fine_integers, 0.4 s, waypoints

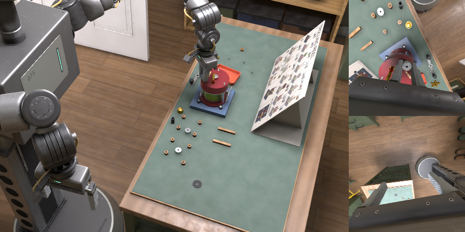R 441 -371 458, 0 0 -100, -99 -10 0, 110. L 509 438 160, 0 0 -100, -72 70 0, 22. Base. Camera 868 -813 1418, -23 61 -76, 93 37 2
44072,-37096,45786,23341,-21015,35,11000,50949,43835,15986,-12221,28896,11,2174,0,0,0

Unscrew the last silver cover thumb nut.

44045,-37117,45806,23333,-21018,33,11000,50898,43749,15957,-24603,19530,-15,1314,-3,0,-4
